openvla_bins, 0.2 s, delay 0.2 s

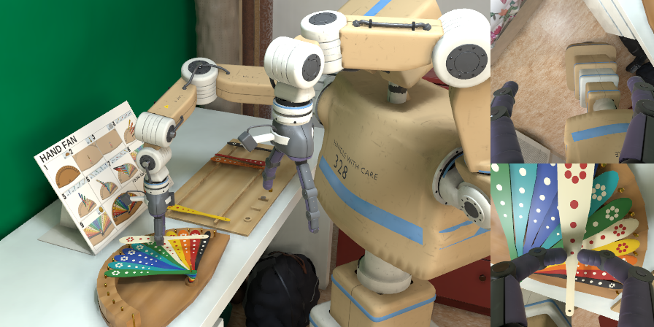R -211 192 1535, 1 89 46, -6 -46 89, 10, tips 0 -14 130, 0 13 130. L 72 63 991, 0 89 46, -44 -41 80, 126, tips 0 75 146, 0 -74 147. Base. Camera 1678, 0 -89 -46

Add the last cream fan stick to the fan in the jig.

121 139 108 129 121 124 0 128 128 128 128 128 128 128 128 128 128 128 128 255 128 128 128 128 128 128 128 128 128
